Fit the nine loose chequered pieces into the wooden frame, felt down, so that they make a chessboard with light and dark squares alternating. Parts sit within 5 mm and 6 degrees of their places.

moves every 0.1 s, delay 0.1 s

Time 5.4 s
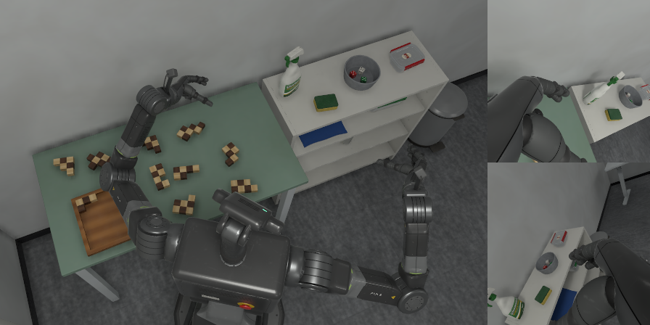C563 R629797411456544578589509546096t515488623i521606624m504606625r487607622l472604602e634839319 L484811476587548504519474405096t515512623i523394624m506394625r490460566l478461560e409841409

hold
hold
hold
hold
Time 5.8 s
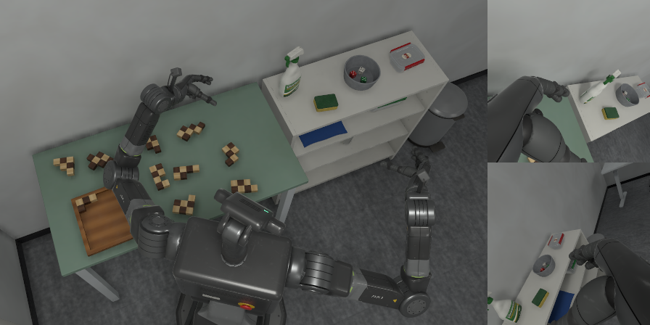C563 R629796409457545578589508545096t515488623i521606624m504606625r487607622l472604602e636839316 L485812476588548503518473405096t515512623i523394624m506394625r490460566l478461560e413841411

hold
hold
hold
hold
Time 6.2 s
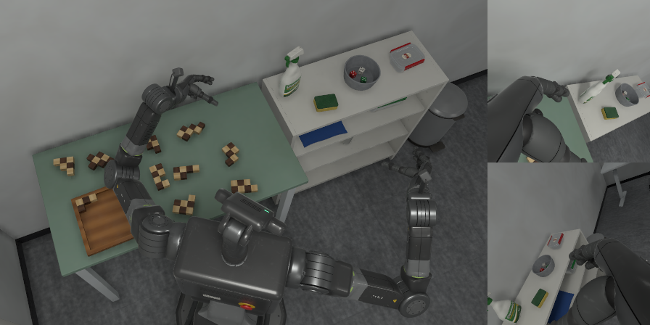C563 R630797409457544578589509545096t515488623i521606624m504606625r487607622l472604602e635839316 L487811476588548503518474405096t515512623i523394624m506394625r490460566l478461560e413841411

L502508496499498501500
L507518492498496503500
L514530486497493505500
L518539482497490506500
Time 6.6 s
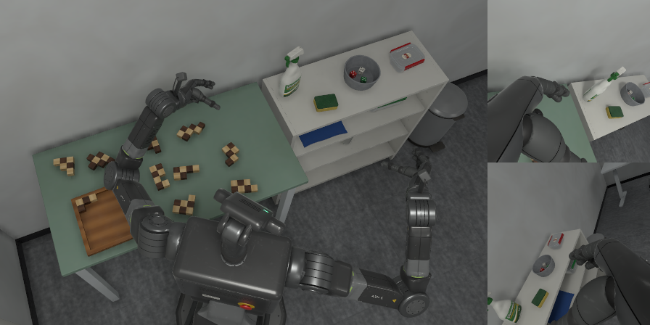C563 R630797409457545578589508545096t515488623i521606624m504606625r487607622l472604602e635839316 L488817474586551505522472406096t515512623i523394624m506394625r490460566l478461560e413842410

L523548478495488507500
L525553476494487507500
L524552477494487507500
L521545480495489506500
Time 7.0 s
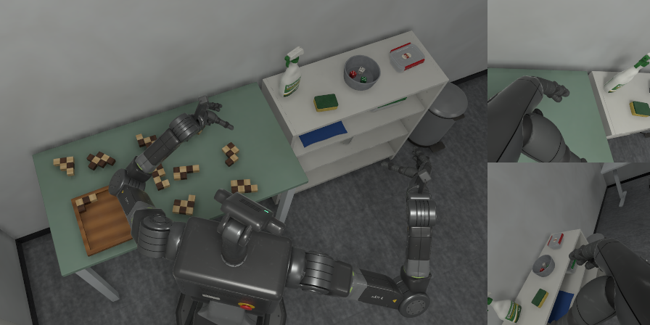C563 R630797409457545578589508545096t515488623i521606624m504606625r487607622l472604602e635839316 L498838465578560516541469414096t515512623i523394624m506394625r490460566l478461560e416851406

L515534485496492504500
L510524489497494503500
L504512495498497502500
hold
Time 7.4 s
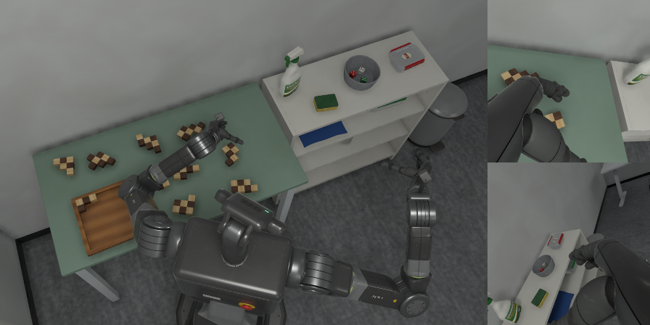C563 R630797409457544578589508545096t515488623i521606624m504606625r487607622l472604602e635839316 L504851459572566522553468421096t515512623i523394624m506394625r490460566l478461560e423858404

L499500500
hold
L498499500t500497501i500504501m500503500
L493499502499504501500i500505501m500502500l500500499
L485500505499508504500t500487503i500509502m500507501r500500498l501500498
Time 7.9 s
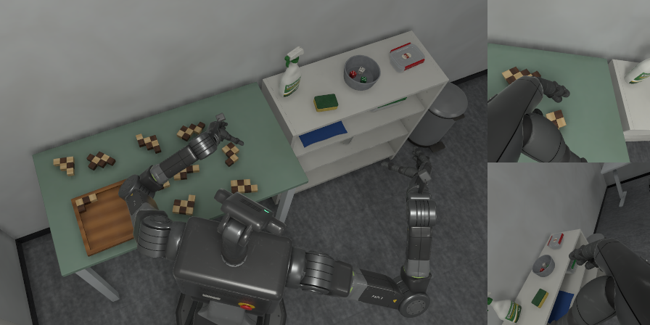C563 R630797409457544578589508545096t515488623i521606624m504606625r487607622l472604602e635839316 L504852459572566521552468421096t515511623i523397625m506395625r490460566l478461560e423858404

L475503508499514506500t500499500i501501500m500501500r500500499l501500500
L468507510498519508500t500501500i501498500m500501500
L461513512499524510500t500504499r500500501l500500501
L458518513500527512500
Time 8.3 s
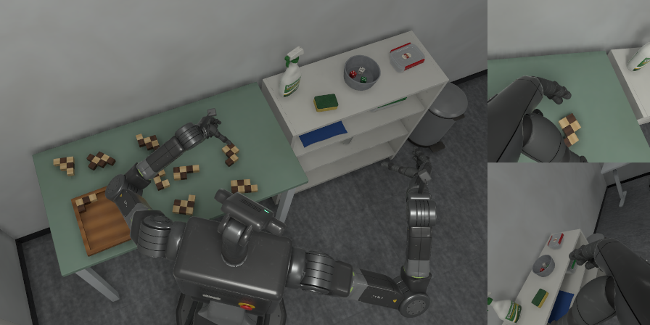C563 R630797409457544578589508545096t515488623i521606624m504606625r487607622l472604602e635839316 L493854462568574504536471411095t515508624i524399626m506398626r490460566l479461560e413854402

L457524513501528512500
L456528513503528512500
L456532513505528512500
L457535512506528512500
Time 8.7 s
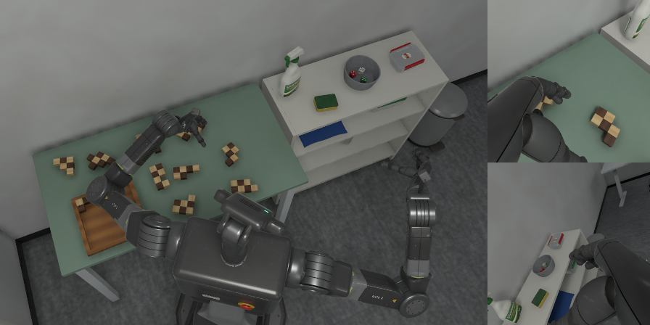C563 R630797409457544578589508545096t515488623i521606624m504606625r487607622l472604602e635839316 L474866467550584482502478403095t515508624i524398626m506398626r490460566l479461560e401846397

L458537511506528511500
L457538511507529511500
L457537511509528510500
L457534511510528509500
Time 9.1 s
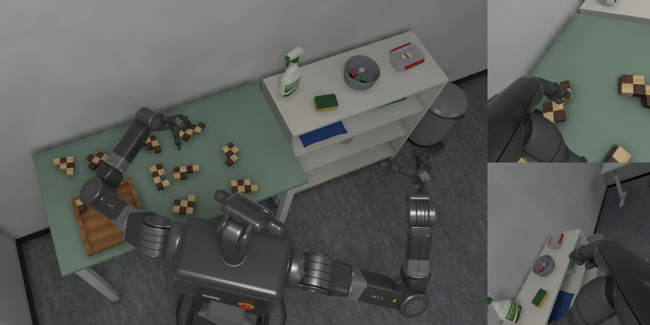C563 R630797409457544578589508545096t515488623i521606624m504606625r487607622l472604602e635839316 L456882472527593474465484408095t515508624i524398626m506398626r490460566l479461560e397844395

L456525510511529508500
L457513509512529506500
L456505509513528505500
L457503509512528505500
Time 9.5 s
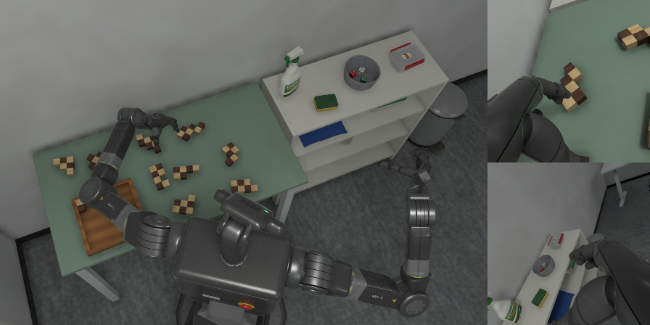C563 R630797409457545578589508545096t515488623i521606624m504606625r487607622l472604602e635839316 L437891477509598483432494427095t515508624i524398626m506398626r490460566l479461560e396843395

L461512508511525503500
L466522508510522502500
L473523506508517501500
L482517504506512501500
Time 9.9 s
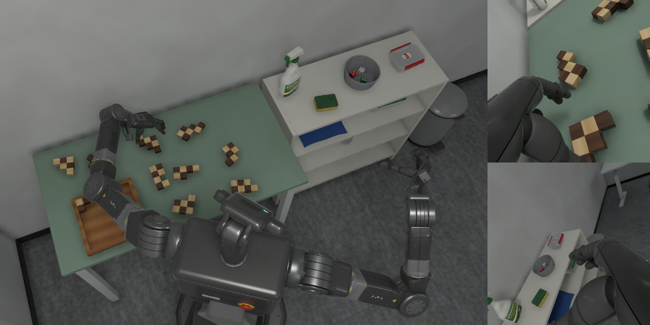C563 R630797409457545578589508545096t515488623i521606624m504606625r487607622l472604602e635839316 L421898482502600496411500454095t515508624i524398626m506398626r490460566l479461560e399843399

L491512501503507501500
L497509500
hold
hold
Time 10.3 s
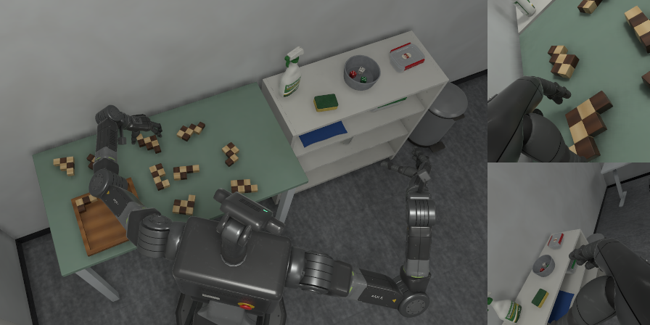C563 R630797409457545578589508545096t515488623i521606624m504606625r487607622l472604602e635839316 L417903483502600500407502462095t515508624i524398626m506398626r490460566l479461560e403843402

hold
hold
L500504499501500500500t500497500i500502500m500502500
L501508499t500495500i500504500m500504500
L501511499t500495500i500504500m500504500
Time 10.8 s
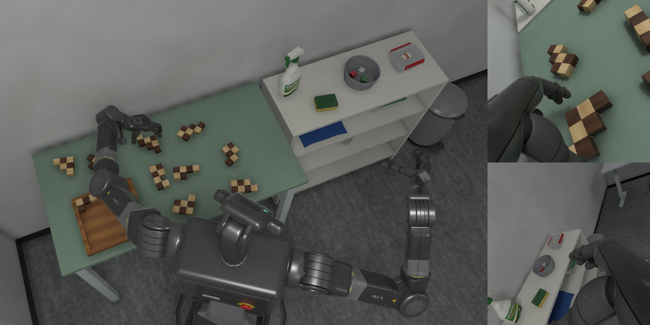C563 R630797409457545578589508545096t515488623i521606624m504606625r487607622l472604602e635839316 L417904483502600500408502462094t515507624i524399626m506398626r490460566l479461560e403844402

L501511500t500495500i500504500m500504500
L500509500t500495500i500504500m500505500
L500506500t500495500i500504500
L500504500t500495500i500503500m500505500
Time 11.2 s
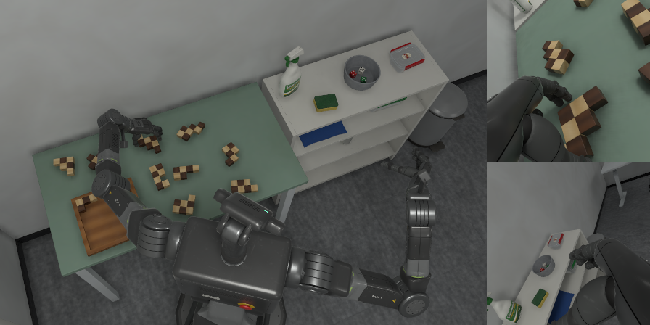C563 R630797409457545578589508545096t515488623i521606624m504606625r487607622l472604602e635839316 L418908482502600501407502462081t515500624i524405626m506404625r490460566l479461560e405845403

L500502500t500495500i500503500m501505500
Lt499500500i500503500m501505500
L500500500t500497500i500499500m500501500
Lt500490500i499502500m500504499r500500498l500500498
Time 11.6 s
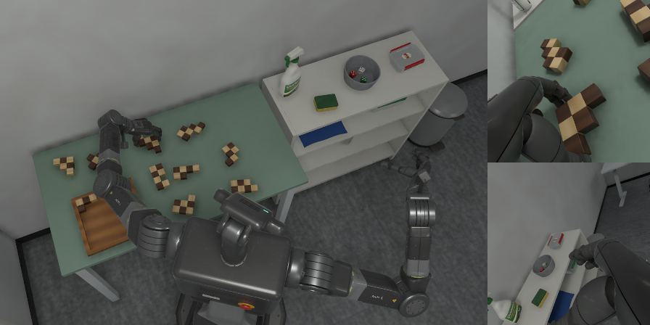C563 R630797409457545578589508545096t515488623i521606624m504606625r487607622l472604602e635839316 L418910482502600501407502462075t515498624i524408626m506408626r490460566l479461560e406845403

Lt501482500i499506500m500506499r500500497
Lt501481500i499508501m500508500l501500497
Lt501481499i500509500m500511499r500500497
Lr500500497l501499497
Lr500500497
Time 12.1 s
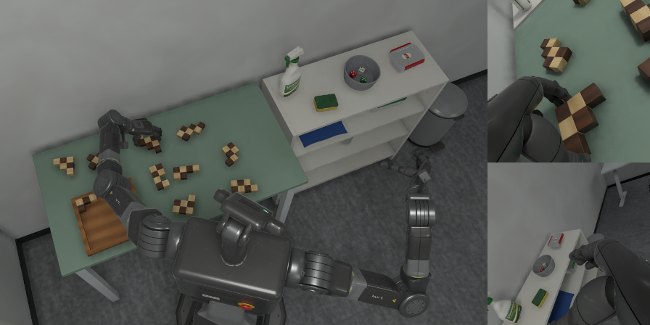C563 R630797409457545578589508545096t515488623i521606624m504606625r487607622l472604602e635839316 L418910482502600501408502462072t516495624i524408626m506408625r490460563l479461557e406845403

L500498500r500500497l500500498
L500494499r500500497l500500498
L500488499501499500500
L499481501501496500500r500499498l500499498
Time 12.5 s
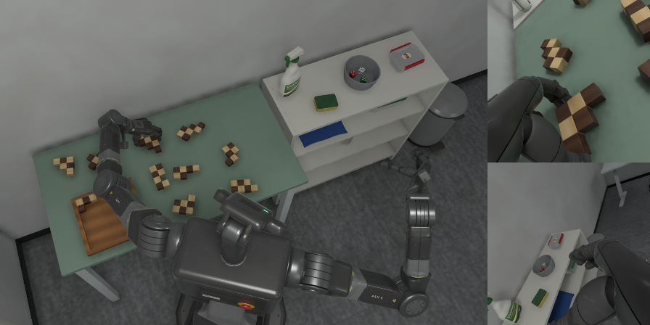C563 R630797409457545578589508545096t515488623i521606624m504606625r487607622l472604602e635839316 L418909482502600501407502462072t516496624i524408625m507408625r490460559l479460554e405845403

L499477502500491500500
L498473503500485500500
L499473503500480500500m499510500r499499499l500499499e478491482
L498474504500475500500
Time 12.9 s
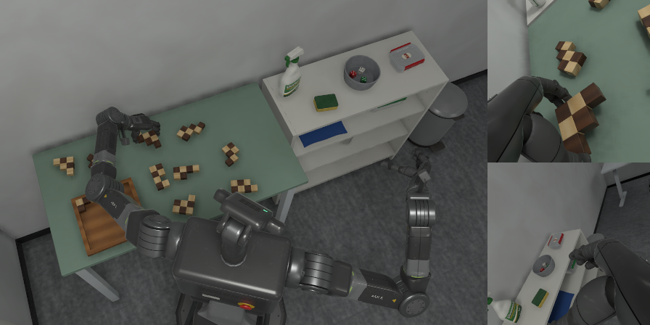C563 R630797409457545578589508545096t515488623i521606624m504606625r487607622l472604602e635839316 L417900483501600501413502451072t516496624i524408625m507408625r491459558l479459552e399844398

L498478505499473499500
L497487505500474499500r500499499l500500499
L498495505500477500500
L499499504500482500500
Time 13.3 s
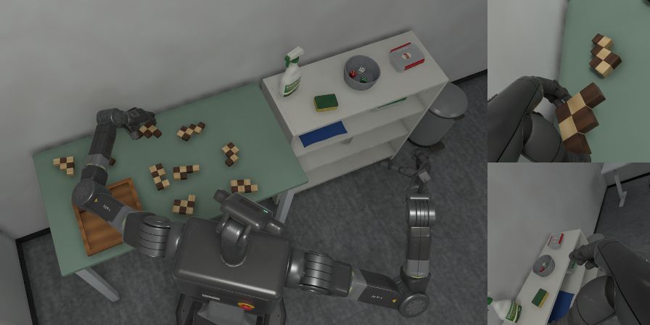C563 R630797409457545578589508545096t515488623i521606624m504606625r487607622l472604602e635839316 L416891485501600501437501422072t516495624i524408625m506408625r490459557l478458551e392840391

L499499503500488500500
L499500501500494500500
hold
hold
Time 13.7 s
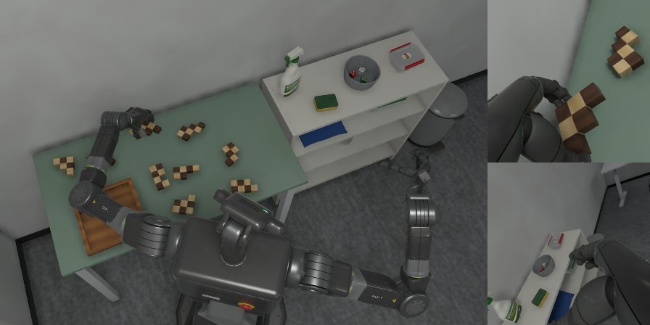C563 R630797409457545578589508545096t515488623i521606624m504606625r487607622l472604602e635839316 L416891487500600501453501412072t516495624i524408625m506408625r490458556l478458551e390840390

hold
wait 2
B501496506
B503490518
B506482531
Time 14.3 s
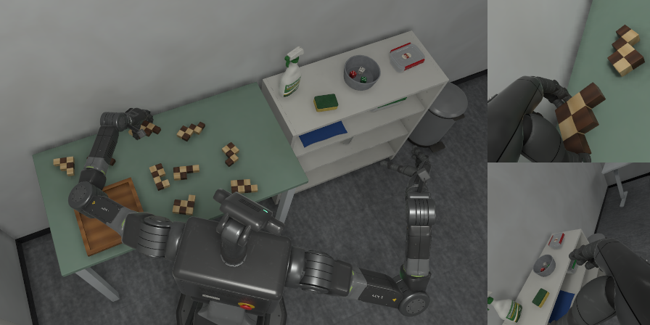C563 R629796411456545578589508546096t515488623i521606624m504606625r487607622l472604602e636839317 L414892485501600501454501411072t516495624i524408625m506408625r490458556l478458551e391840389

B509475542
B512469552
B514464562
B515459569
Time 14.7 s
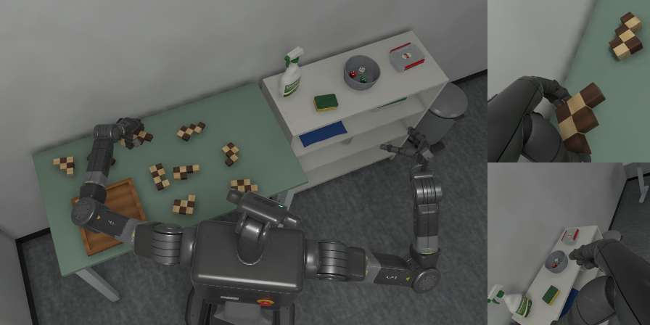C563 R630797428446544571582508557096t515488623i521606624m504606625r487607622l472604602e647839334 L407891474500600501466501406072t516495624i524408625m506408625r490458556l478458551e395840376

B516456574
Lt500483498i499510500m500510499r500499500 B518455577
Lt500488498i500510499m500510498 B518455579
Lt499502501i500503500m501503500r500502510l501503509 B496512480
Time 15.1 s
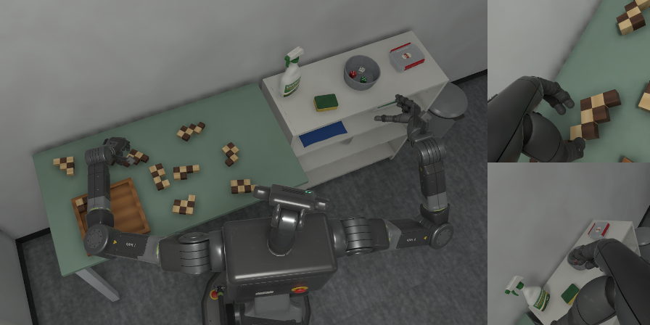C563 R626797457431544558567508574096t515488623i521606624m504606625r487607622l472604602e663839368 L398891452500600501488501401040t516475623i523419625m506421625r490458556l478458551e408840355

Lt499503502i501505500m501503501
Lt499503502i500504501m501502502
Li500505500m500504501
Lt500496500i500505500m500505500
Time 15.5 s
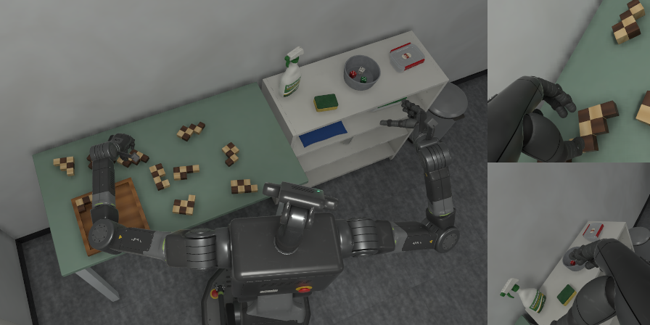C563 R627795446435544562572507569096t515488623i521606624m504606625r487607622l472604602e664838363 L400891457500600502481502402034t515475624i524426626m507426625r490460566l479462560e407840357

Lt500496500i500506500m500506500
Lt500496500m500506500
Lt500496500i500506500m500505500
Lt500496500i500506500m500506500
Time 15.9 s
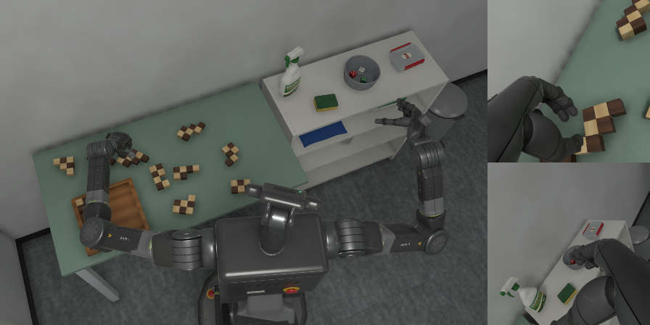C563 R630798451435544562572510569096t515488623i521606624m504606625r487607622l472604602e660840362 L402891461500600501481501402024t515471624i524432626m507433626r490460566l479461560e404840360

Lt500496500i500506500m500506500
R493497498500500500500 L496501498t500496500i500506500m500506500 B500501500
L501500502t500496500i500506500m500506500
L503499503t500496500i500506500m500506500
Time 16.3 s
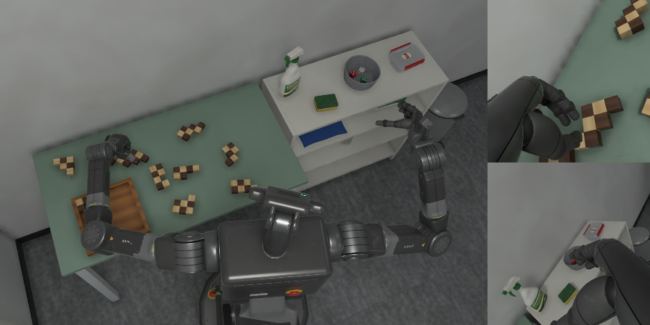C563 R628797448435544562572509569096t515488623i521606624m504606625r487607622l472604602e661839362 L401891459500600502481502402012t515466624i524440626m507440626r490460566l479461560e405840359

Lt500496500i500506500m500506500
Lt499495500i500507500m500506500
L500499499500499500500t499504500i500495500m500495500
L500500500500496500500t500511500i500486500m500488499
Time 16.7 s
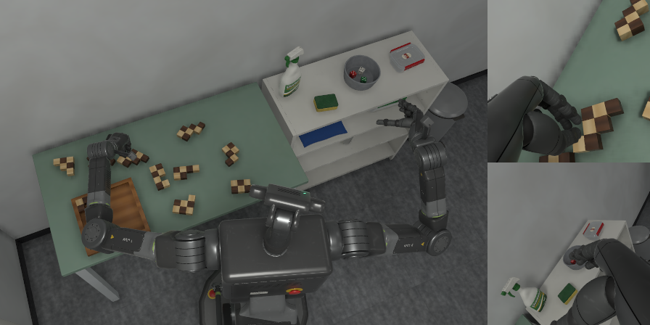C563 R629797449435544562572509569096t515488623i521606624m504606625r487607622l472604602e661840362 L401891459500600501481501402000t515461625i524447626m507447626r490460566l479461560e405840359

L502501502500491500500t500516500i500483500m500482500
R500499500 L504502503500485500500t500518500i500481499m500482500
L505503503500480500500t500518500i500482499m500482500
L506506504500476500500t500519500i500482500m500482500
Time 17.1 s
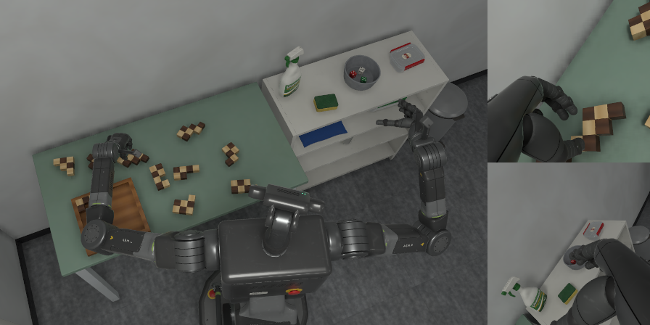C563 R628797449435544562572509569096t515488623i521606624m504606625r487607622l472604602e661840362 L402892460500600501498501400038t515479625i524427626m507426626r490460566l479461560e405840358

L506509505500473500500t500519500i500482500m500482500
L507511505501471500500t500518500i500484500m500482500
L506511505501472501500t500514499m500486499
L506511505500472501500i500492499
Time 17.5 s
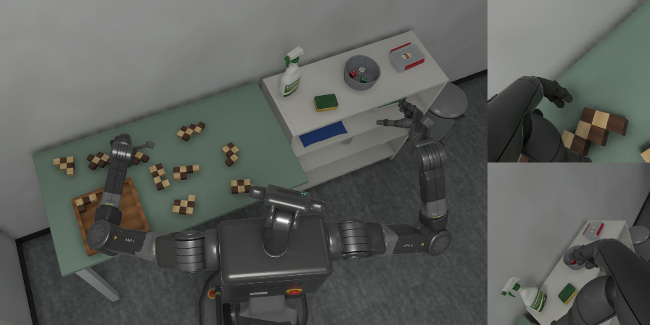C563 R629797449435544562572509569096t515488623i521606624m504606625r487607622l472604602e661840362 L405896462500600501536501407084t515503625i524404626m507404626r490460566l479461560e408844359

L506510506500471500500m500497500
L506507506501471500500i500497500
L506504505500473500500
L505501504500476500500
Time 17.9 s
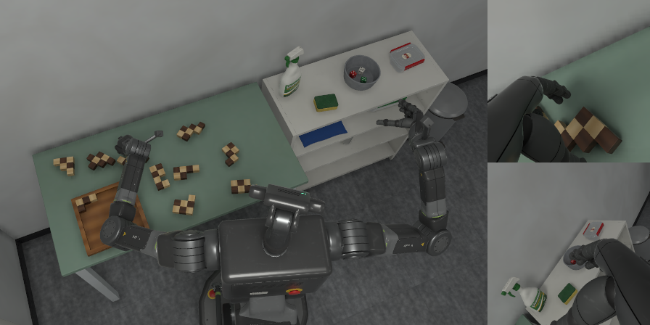C563 R629797449435544562572509569096t515488623i521606624m504606625r487607622l472604602e661840362 L407900464499600502571502429095t515508624i524398625m507398625r490460566l479461560e415852366

L504502503500479500500
L503505503500484501500
L502507502499490501500
L501504501500495500500
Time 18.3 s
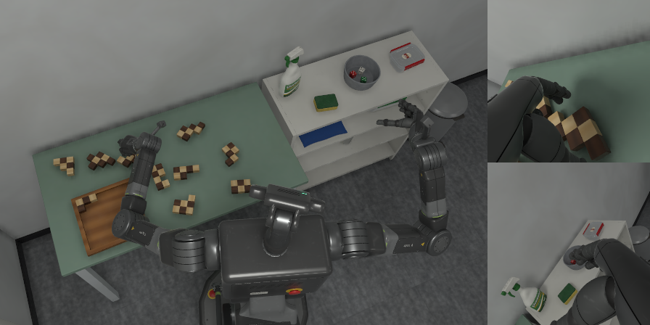C563 R629797449435544562572509569096t515488623i521606624m504606625r487607622l472604602e661839362 L409902465499600501587502452095t515508624i524398626m507398625r490460566l479461560e422856373

hold
L499500499500500500500
hold
hold
L499504499t500498501m500501500
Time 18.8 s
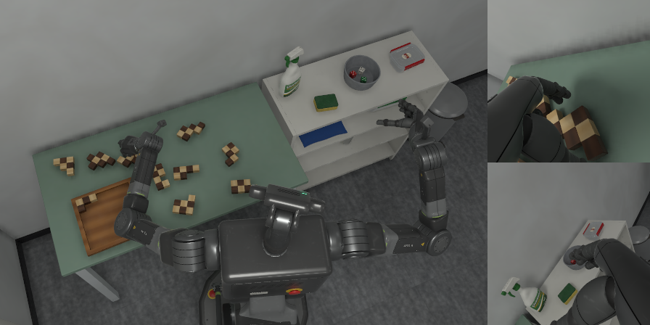C563 R629797449435544562572509569096t515488623i521606624m504606625r487607622l472604602e661840362 L409902466499600501589502454095t515508624i524398626m507398625r490460566l479461560e424857374

L499509499t500493501i500504500m500505500
L499512499499500499500t500494500
L499512500t500497500i500504500m500505500
L499510500500500500500t500498500i500504500m500505500
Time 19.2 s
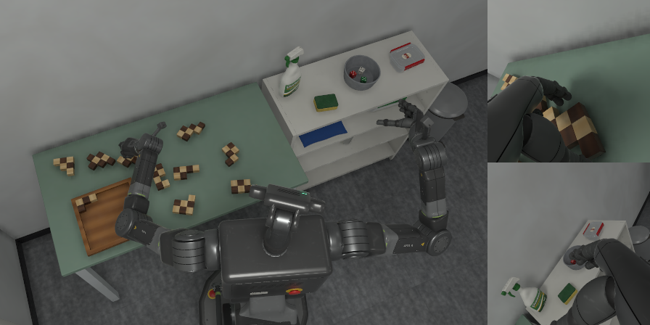C563 R629797449435544562572509569096t515488623i521606624m504606625r487607622l472604602e661840362 L409907465499600500589501454084t515502625i524403626m507403625r490460566l479461560e425858374

L500508500t500496500i500504500m500505500
L500505500t500497500i500504500m500505500
L500503500t500497500i500503500m500505500
Lt500497500i500503500m500505500
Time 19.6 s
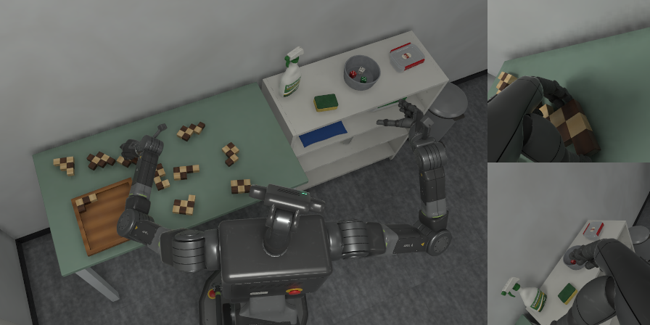C563 R629797449435544562572509569096t515488623i521606624m504606625r487607622l472604602e661840362 L409909465499600500589501454077t515499625i524407626m507408625r490460566l479461560e426858374

Lt500501500i500504500m499500500
Lm500499500
Lt500497500i500499500m500502500
Lt501488500i500502500m500505499r500500498l500499498
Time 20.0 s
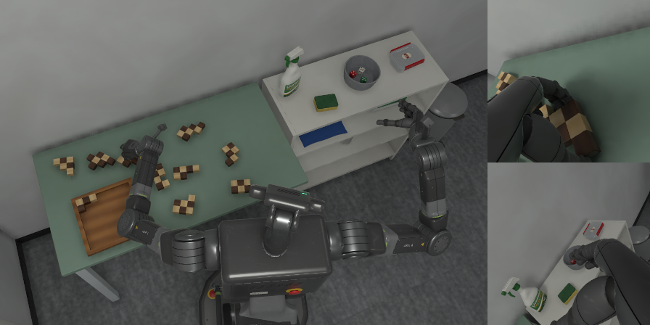C563 R629797449435544562572509569096t515488623i521606624m504606625r487607622l472604602e661840362 L409910465499600500589501454076t515501625i524410626m506409625r490460566l479461560e426859374

Lt501482500i499505500m500509499r500500497l501500497
Lt500482500i499508500m500509499l501500497
Lt500482500i499510500m500511499r500500497l501499497
Lr500500497l501500497
Ll500500498
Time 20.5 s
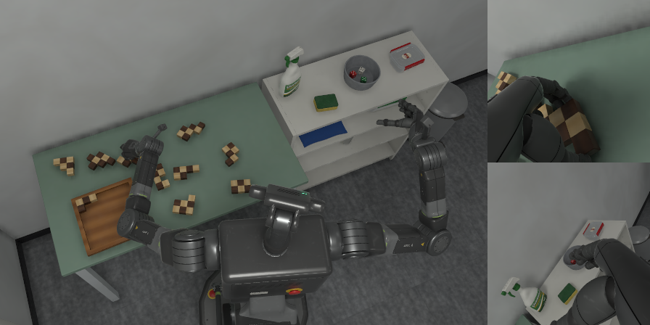C563 R629797449435544562572509569096t515488623i521606624m504606625r487607622l472604602e661840362 L409910465499600500589501454072t515497625i523410625m506410625r490460563l479461556e426859374

Lr500500497l500500498
L499498500
Lr500499497l500499498
hold
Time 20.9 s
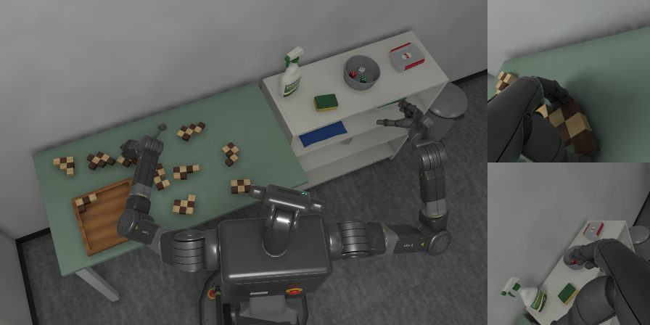C563 R629797449435544562572509569096t515488623i521606624m504606625r487607622l472604602e661840362 L409909465499600500589501454072t515497625i523410625m506410625r490460559l479461553e426858374

hold
L500494500r500499499l500499499
L499487498500499500500
L497481493500496500500
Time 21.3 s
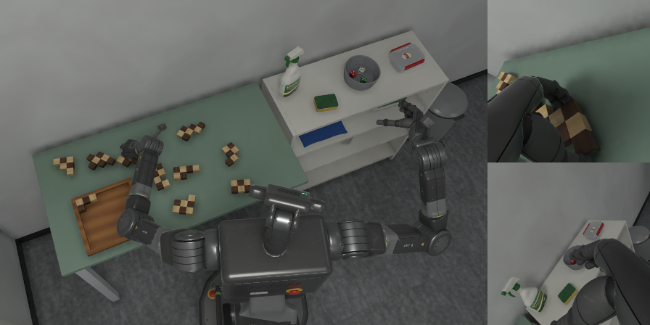C563 R629797449435544562572509569096t515488623i521606624m504606625r487607622l472604602e661840362 L409909465499600500589501454072t515497625i523410625m506410625r490459557l479460552e425858374

L496479487500492500500r499499499l500499499e491494495
L493476478500486500500
L490474471500480500500
L488483464500476500500
